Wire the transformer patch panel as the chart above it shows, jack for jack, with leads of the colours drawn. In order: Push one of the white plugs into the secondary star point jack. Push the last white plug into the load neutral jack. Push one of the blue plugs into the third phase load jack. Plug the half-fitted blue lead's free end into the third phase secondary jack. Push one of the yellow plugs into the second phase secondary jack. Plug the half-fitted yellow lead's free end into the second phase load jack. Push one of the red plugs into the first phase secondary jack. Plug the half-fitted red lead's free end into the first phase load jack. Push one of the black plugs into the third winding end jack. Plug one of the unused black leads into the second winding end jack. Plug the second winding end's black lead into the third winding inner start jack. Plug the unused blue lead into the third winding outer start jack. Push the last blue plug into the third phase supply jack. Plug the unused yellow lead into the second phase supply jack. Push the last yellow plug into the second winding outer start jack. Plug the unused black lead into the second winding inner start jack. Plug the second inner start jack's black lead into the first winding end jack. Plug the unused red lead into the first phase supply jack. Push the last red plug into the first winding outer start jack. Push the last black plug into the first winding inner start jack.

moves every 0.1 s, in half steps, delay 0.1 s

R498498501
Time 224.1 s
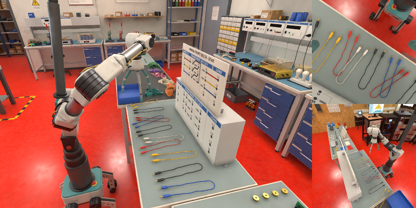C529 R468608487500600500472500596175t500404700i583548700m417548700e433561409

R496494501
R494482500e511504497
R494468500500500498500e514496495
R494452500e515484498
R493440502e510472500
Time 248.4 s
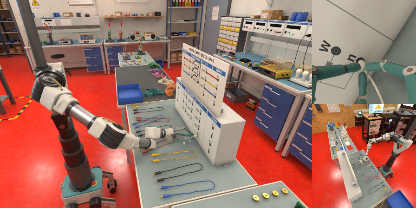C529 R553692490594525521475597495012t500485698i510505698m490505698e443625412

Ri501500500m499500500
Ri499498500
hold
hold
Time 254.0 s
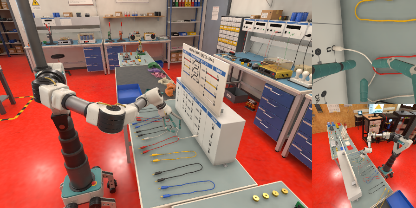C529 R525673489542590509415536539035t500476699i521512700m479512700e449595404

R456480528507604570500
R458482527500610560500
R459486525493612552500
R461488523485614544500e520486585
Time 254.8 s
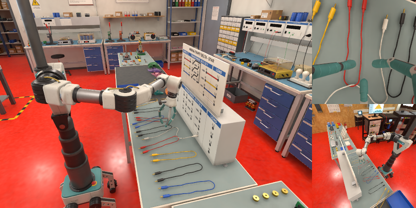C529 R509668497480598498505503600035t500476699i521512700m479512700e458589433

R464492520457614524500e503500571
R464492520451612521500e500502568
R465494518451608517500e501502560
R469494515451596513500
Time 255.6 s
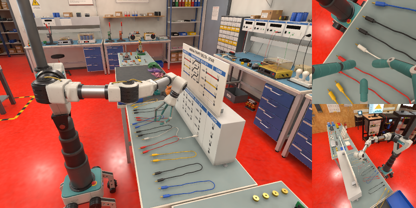C529 R497667501453588492584548527035t500476699i521512700m479512700e459589451

hold
hold
hold
hold
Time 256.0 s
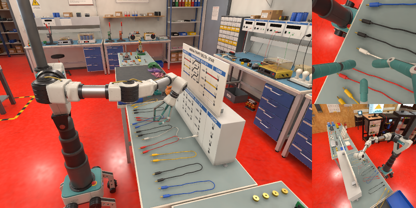C529 R496667502451587492585550515035t500476699i521512700m479512700e459589453

R482518500499496504500t500503500i497499500m503498500
R467540498498490508500t500509497i488493496m512493496
R450564496497486512500t500502500i498499500m502499500
R443576496497484512500t500499501e496544509
R439582495495484513500
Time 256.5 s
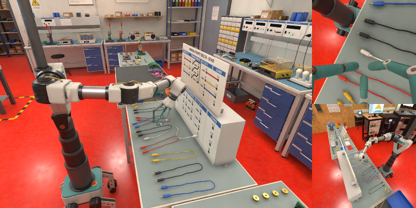C529 R492672501448585489583553518019t500482698i513508698m487507698e459592453

R439580495497484514500
R443578496497486512500
R450574494498488510500
R460566494
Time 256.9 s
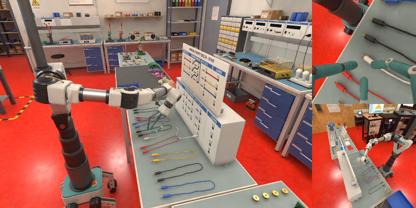C529 R483685500443580482577560523028t500480699i518510699m482510700e457600454

R470558495
R480550497
R488540497
R492532498
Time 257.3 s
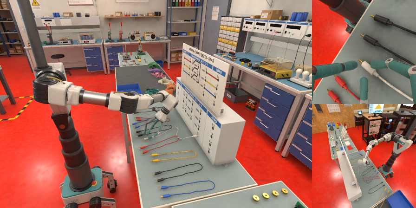C529 R478695499442579480574562526028t500480699i518510699m482510700e456606454

R494524500
R496516501
hold
hold
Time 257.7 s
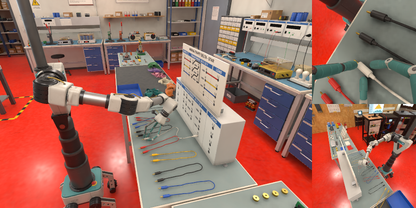C529 R477700499442579480574562526027t500480699i517509699m482509699e455609455

hold
Ri488495501m512496501
Ri474487489m526488489
Ri479490490m522490490
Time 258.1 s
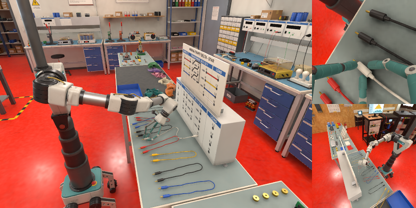C529 R477701499442579480575561526017t500480699i511504699m488504699e455609456

Ri482497491m518497492
Rt500499500i483501494m516501494
Rt500498501i483501495m516501495
Rt500501500i483499494m517498494
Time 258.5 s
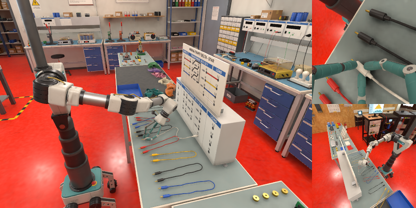C529 R477701499442579480575562526015t500479700i510501696m489502697e455610456

hold
hold
R498476500501498496500e507480487
R505452497504496491500e513462464
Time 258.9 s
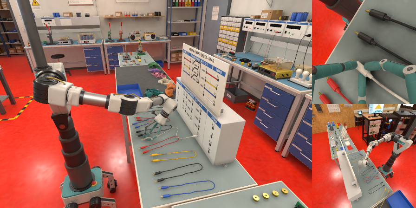C529 R477701499442579480575562526015t500480700i510501696m489502697e455610455

R518426492513490474500e517434414
R531414483523484456500
R545418476531474434500
R554428472536464420500
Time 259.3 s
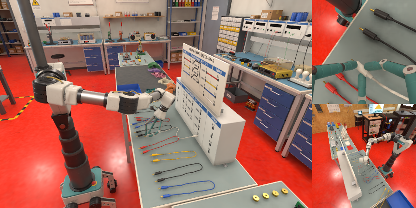C529 R482691497457589483581546535015t500480700i510501696m489502697e458601444

R556442473537442418500
R557456477533420426500e466468362
R552472480520398437500e468480395
R552482482505386446500e472488421
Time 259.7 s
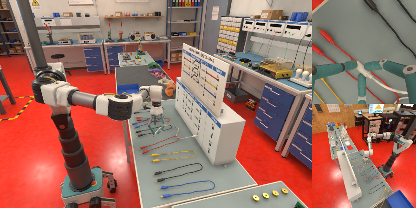C529 R495683493503600496574500567015t500480700i510501696m489502697e455591417

R548492483493380453500e476490438
R545496484482380458500
R543498484473380460500
R541500485466380463500
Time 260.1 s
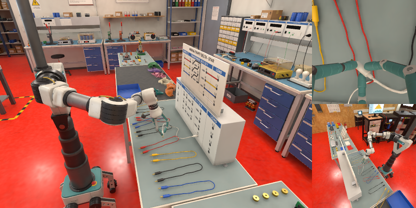C529 R505682490530595504515491598015t500480700i510501696m489502697e451589406

R538502487459382465500
R539502485455382466500e491484479
R538502487451384467500e496478491
R538504487447386466500e496476491
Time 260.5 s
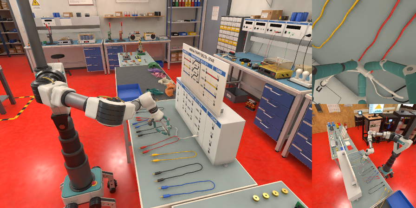C529 R513682488544589509451516586015t500480700i510501696m489502697e449588402

R536504486442390467500
R534506488440392467500e497498495
R532504489442402469500e496512493
R527506490447414472500e491524485
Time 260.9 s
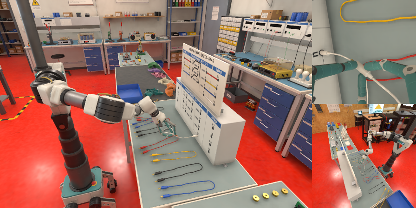C529 R520683486554584512418548532015t500480700i510501696m489502697e449584401

R521504491456432479500e494518490
R516502494467450484500e497508495
R509500496478468488500
hold
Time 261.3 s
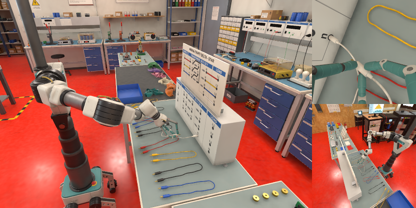C529 R525684485559580513421560488015t500480700i510501696m489502697e448586400

hold
hold
R498496501
hold
B500498500
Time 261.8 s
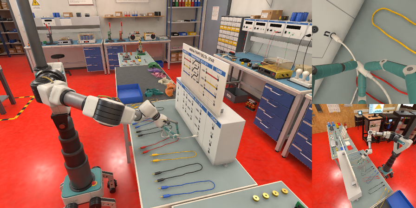C529 R525684484560579513423561483015t500480700i510501696m489502697e448586400

B499489500
B498475500
B497460500
R501500488501500502500 B497449500
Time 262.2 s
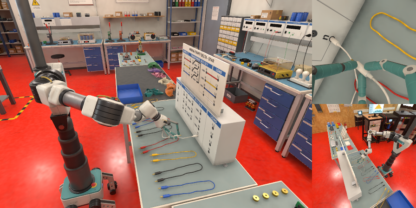C529 R526683480560579513423561482015t500480700i510501696m489502697e449586395

B496444500
B496445500
B496450500
B497460501
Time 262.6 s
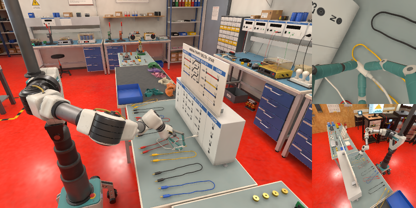C529 R532684454559580514422560483015t500480700i510501696m489502697e453586372

B498472500
R494494515 B499487500
hold
hold
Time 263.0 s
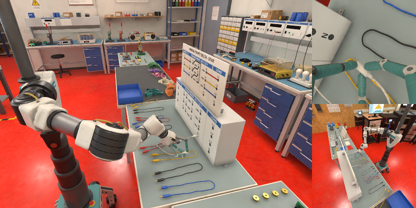C529 R534684444559580514422560483015t500480700i510501696m489502697e457586361

hold
hold
hold
hold
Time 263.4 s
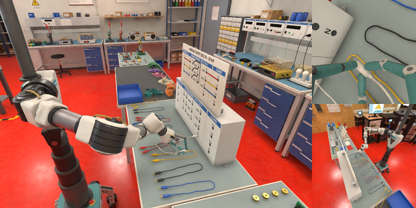C529 R533683447559580513422560482015t500480700i510501696m489502697e457586362

hold
hold
hold
hold
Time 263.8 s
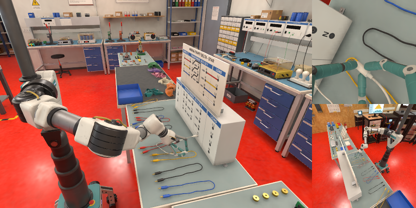C529 R534684445559580514422560483015t500480700i510501696m489502697e457586360

R519502507 B500500500
R539508510
R559514513
R565516514500500498500
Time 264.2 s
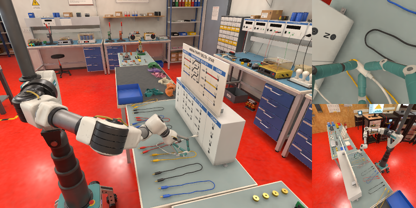C529 R537685446559580514422560483015t500480700i510501696m489502697e457586362

R564514516
R562512516
R558512515
R554512514
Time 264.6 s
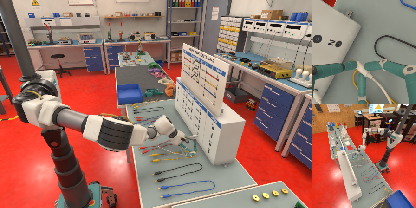C529 R548688448559579514422561483015t500480700i510501696m489502697e460588369

R549512512
R543510511
R538508512
R533506510
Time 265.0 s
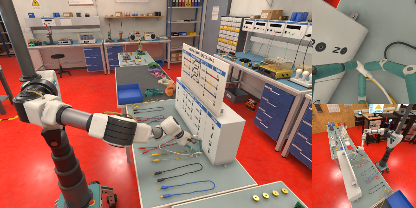C529 R557690450559579514423561483015t500480700i510501696m489502697e463590375

R521502507
hold
hold
hold
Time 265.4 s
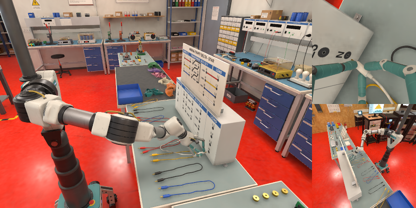C529 R560691451559579514423561483015t500480700i510501696m489502697e464591379

R498498501
hold
hold
R503496503
R509498504498500501500
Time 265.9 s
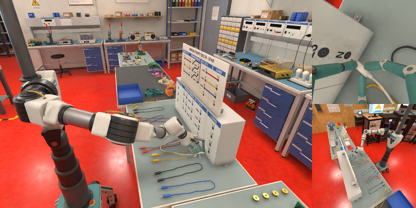C529 R561691451559579514423561483015t500480700i510501696m489502697e464591379

R513498505e504510517
R516498504e502516515
R514498503e501516511
R514496503e503512513
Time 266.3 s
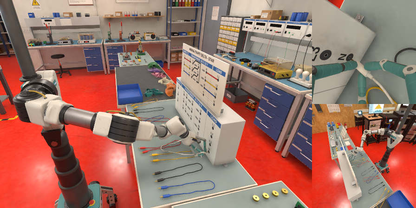C529 R563691451559580513422560482015t500480700i510501696m489502697e464592381

R513496505
R513494505
R516492504
R517492504
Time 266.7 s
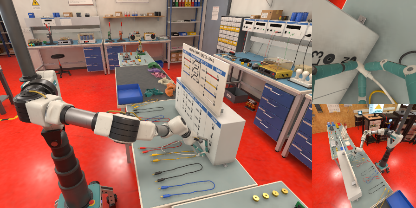C529 R565691452559580513422560482015t500480700i510503697m489503697e464593383

hold
R512494503
hold
hold
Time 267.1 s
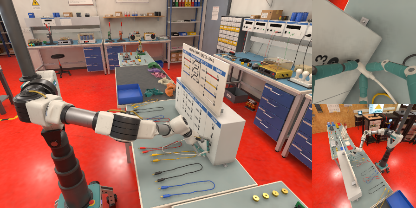C529 R567691452559580513422560482016t500480700i510505697m489505697e465593385

hold
hold
R500498502503500486500i504503503m497503502
R498500501507500471500t500507498i496499500m505498500
R494506500511500455500t500516495i485492494m516491494
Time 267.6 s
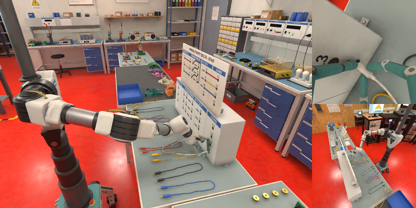C529 R568690452560579513423561482017t500480700i511506698m489506698e465594384

R488508499514500446500t500522491i473485487m527485487
R482508498515500442500t500495503i504504502m496503502
R476510496515498440500t500487506i507508504m494506503
R467514494513498439500t500485506i507509504m493509503
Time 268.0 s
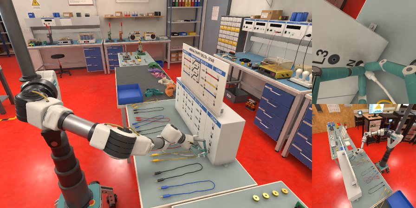C529 R568691452578560517441580487004t500495695i509502697m490502697e460607376

R458518494513498441500t500497501i504504501m497505501
R456514495513498448500t500501499i500500499m500500499e460582496
R460512496511498455500i498498499m502498499
R473506500508498469500
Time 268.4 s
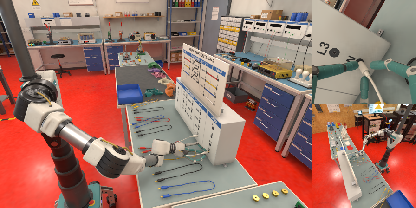C529 R564692451593532520469595492024t500483700i516510700m484510700e452624372

Rm501499500
R493498502
hold
hold
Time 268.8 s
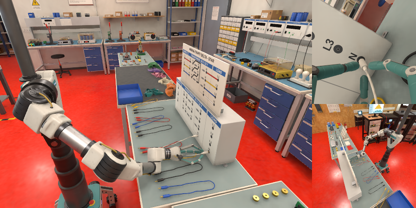C529 R561692451596519522482598496020t500483699i514508700m486508699e449629373

hold
Rt500505500i496497500m504498500
R496498501
Rt500505500i495498500m504498500
R498500501t500505500i495498500m504498500
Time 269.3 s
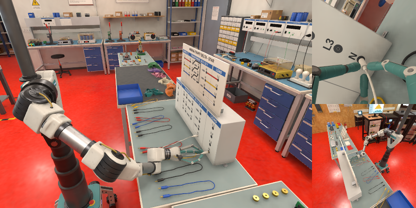C529 R561692451596519522482598496013t500487699i511506700m489507699e449629373

R501496502t500505500i495498500m504498500
R507492504t500505500i495497500m504497500
R512488503t500505500i500500499m499500500
R518488502t500502499i496497498m504498498
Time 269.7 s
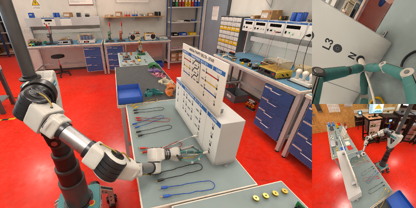C529 R561692451596519522482598495004t500493700i507504700m492505700e449629373

R522490503t500506497i490494496m510494496
R522490503t500508496i485491494m516491494
R526488502t500509497i483491494m517491494
R531488501
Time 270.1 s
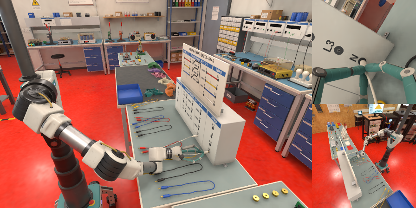C529 R563691451596519522482598495001t500498698i507504699m491504699e450629374

Rt500507498
hold
hold
hold
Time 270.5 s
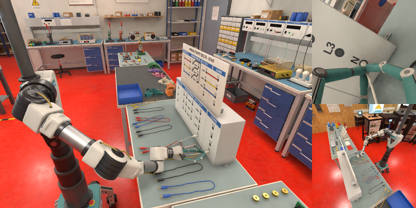C529 R564690451596519522482598495001t500499697i507505700m491505700e450628375

hold
R510494500t500504498i486491494m514492494
R500492498t500493501i497498497m504498497
R487490495500500500500t500482502i509505499m493504499
R469486490500500502500t500479502i513508500m489507500
R450482487499500506500t500486501i513507501m489507501
